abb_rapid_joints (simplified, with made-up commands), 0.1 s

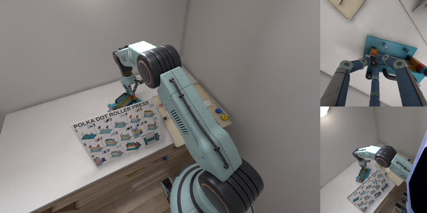R joints -9 50 62 -1 61 -92, 627 102 121, 0 0 -100, -21 98 0, 15, tips 0 -16 146, 17 5 146, -8 10 145. Torso joints 291. Base. Head -26 54. Camera 38 178 732, 52 -25 -81, -44 -90 0
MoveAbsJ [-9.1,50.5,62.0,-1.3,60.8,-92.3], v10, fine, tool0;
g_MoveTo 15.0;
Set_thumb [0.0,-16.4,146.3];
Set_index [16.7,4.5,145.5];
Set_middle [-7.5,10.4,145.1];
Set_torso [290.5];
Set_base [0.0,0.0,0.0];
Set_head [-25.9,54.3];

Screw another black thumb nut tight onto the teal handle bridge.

MoveAbsJ [-9.1,50.2,62.6,-1.5,60.6,-63.3], v30, fine, tool0;
g_MoveTo 0.2;
Set_thumb [0.0,1.0,136.8];
Set_index [-6.6,-1.8,133.6];
Set_middle [4.2,-8.4,134.2];
Set_base [-0.2,0.0,0.0];
